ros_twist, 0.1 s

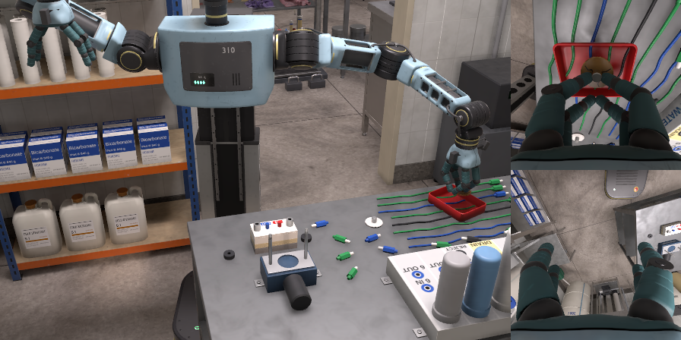R 363 -329 490, 0 0 -100, 0 100 0, 112, tips 19 -66 131, 19 66 131, -19 66 131, -19 -66 131. L 252 671 69, 0 0 -100, 85 53 0, 10, tips 18 14 131, 19 -12 131, -19 -7 129, -19 7 129. Base. Camera 1599 171 908, -86 -4 -50, -3 100 -2

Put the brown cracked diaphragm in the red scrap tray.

right_twist: {linear: {x: 0.000, y: 0.000, z: 0.000}, angular: {x: 0.00, y: 0.00, z: 0.00}}
right_gripper: {position: 0.112}
right_thumb: {thumb_x: 0.000, thumb_y: 0.000, thumb_z: 0.000}
right_index: {index_x: 0.000, index_y: 0.000, index_z: 0.000}
right_middle: {middle_x: 0.000, middle_y: 0.000, middle_z: 0.000}
right_ring: {ring_x: 0.000, ring_y: 0.000, ring_z: 0.000}
left_twist: {linear: {x: -0.009, y: 0.006, z: -0.090}, angular: {x: 0.00, y: 0.00, z: 0.00}}
left_gripper: {position: 0.000}
left_thumb: {thumb_x: 0.000, thumb_y: 0.000, thumb_z: 0.000}
left_index: {index_x: 0.000, index_y: 0.000, index_z: 0.000}
left_middle: {middle_x: 0.000, middle_y: 0.000, middle_z: 0.000}
left_ring: {ring_x: 0.000, ring_y: 0.000, ring_z: 0.000}
cmd_vel: {linear: {x: 0.000, y: 0.000}, angular: {z: 0.00}}
